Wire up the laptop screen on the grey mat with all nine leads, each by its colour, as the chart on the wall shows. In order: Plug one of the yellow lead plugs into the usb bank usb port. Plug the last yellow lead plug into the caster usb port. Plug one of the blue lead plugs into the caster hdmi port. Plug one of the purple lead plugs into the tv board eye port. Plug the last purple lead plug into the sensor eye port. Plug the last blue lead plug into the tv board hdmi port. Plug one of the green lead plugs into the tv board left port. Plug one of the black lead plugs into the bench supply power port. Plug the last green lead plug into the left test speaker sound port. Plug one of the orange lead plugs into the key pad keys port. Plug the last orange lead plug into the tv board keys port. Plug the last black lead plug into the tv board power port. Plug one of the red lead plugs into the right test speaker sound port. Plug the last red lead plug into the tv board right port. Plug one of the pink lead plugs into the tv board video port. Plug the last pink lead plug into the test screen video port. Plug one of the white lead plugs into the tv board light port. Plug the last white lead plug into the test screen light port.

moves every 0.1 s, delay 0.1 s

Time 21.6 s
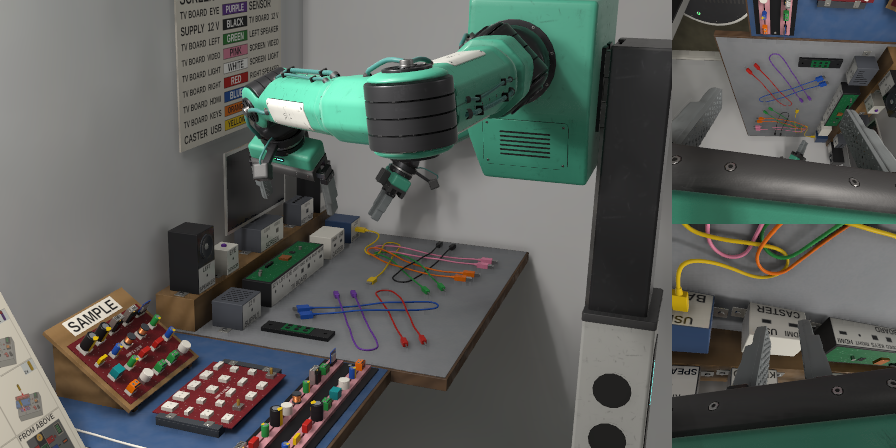C516 R526675846450586488523500403026e630583824 L487606632517586548412491546110e524549524

R502501444500468499500
R503501445500467499500e490508499
R503502448500469500500
R502510451499473500500
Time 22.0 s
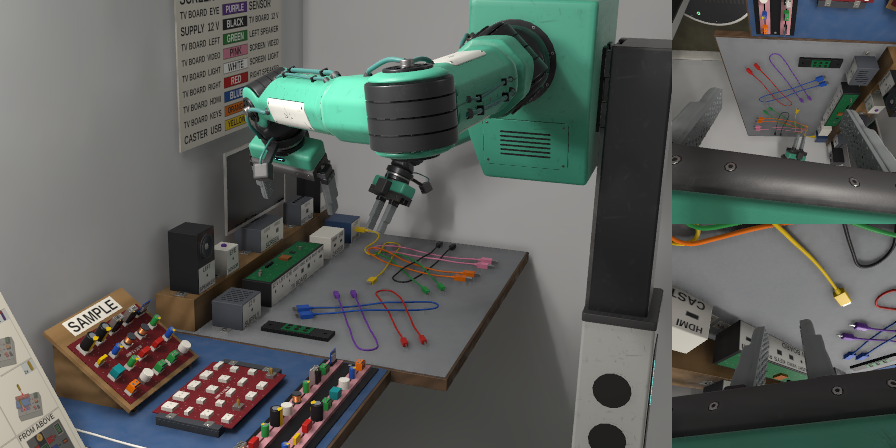C516 R526676822462587467567501425029e628586823 L488606632516586548412491546110e524549524

R501518458499478499503
R499522473500487499500
R498521487
R499513496
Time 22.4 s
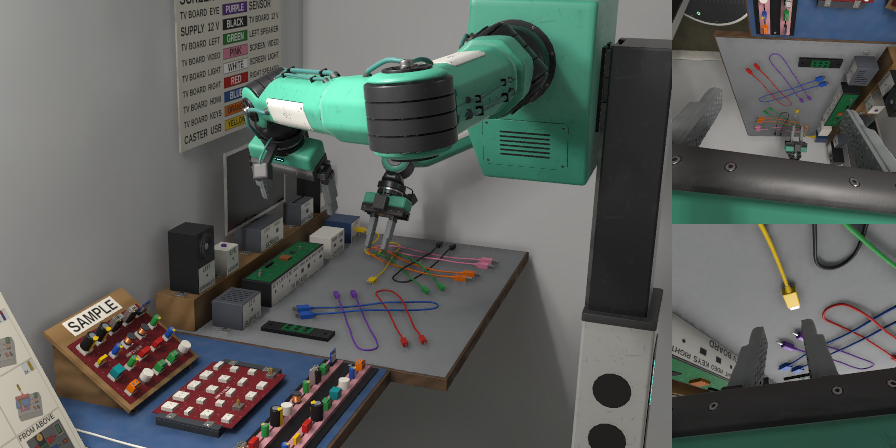C516 R526683804476587457587500451032e623594821 L487606632517586548412491546110e524549524

R501504499500500501500
hold
R501499500500500500500
hold
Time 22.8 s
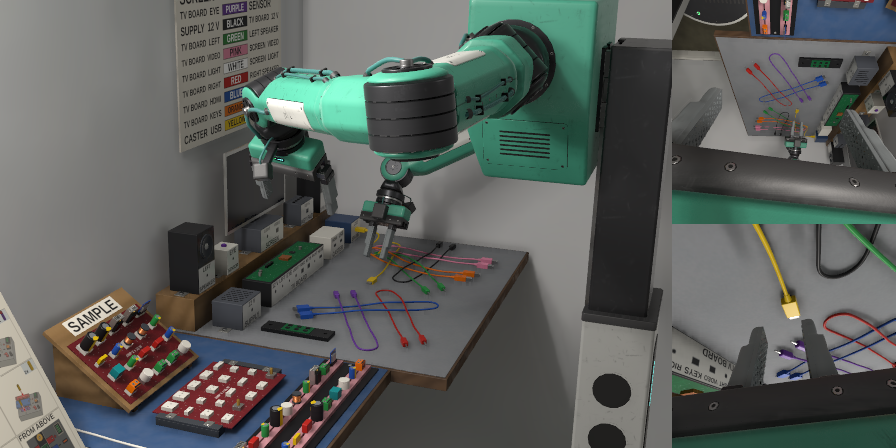C516 R526687803475587457587500451032e622596820 L488606632516586548412491546110e524549524

hold
hold
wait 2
R502499500
hold
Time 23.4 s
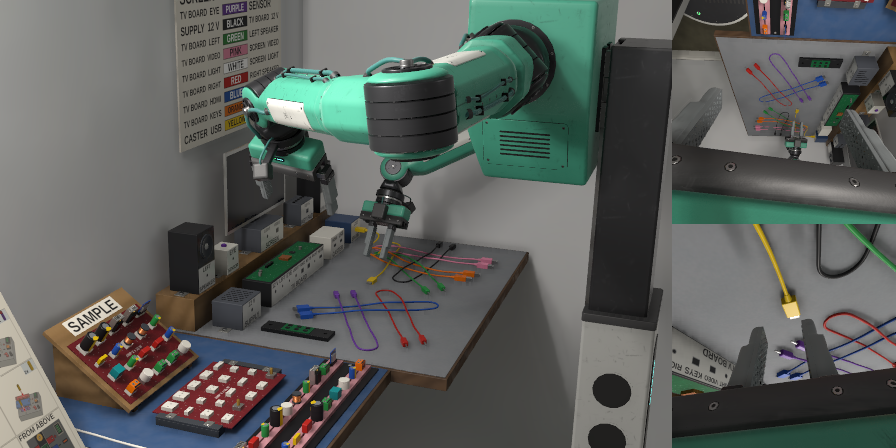C516 R526687803476587456587500451032e622596820 L487606632517586548412491546110e524549524

R501499500
hold
R501500499
R500505494500498500500
R500512489500495500497
R500517488500494500500
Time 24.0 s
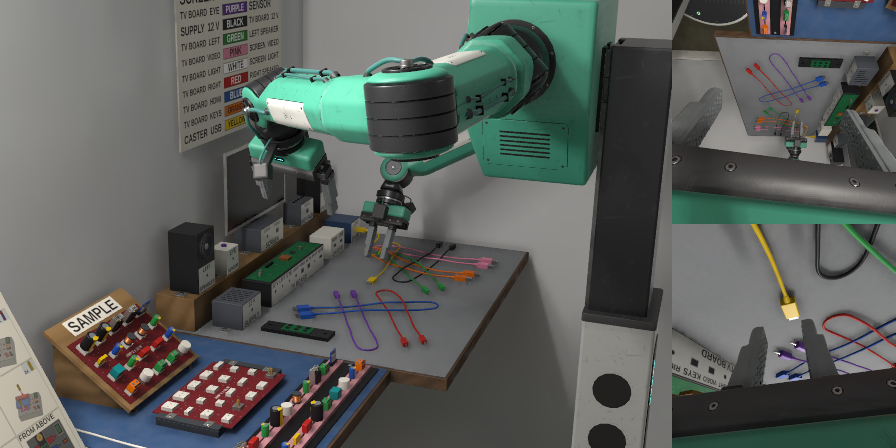C516 R526688802476587456588500452032e622597819 L488606632517586548412491546110e524549524

R500518490500496500500
R500516493500498500500
R500513496
R500507498
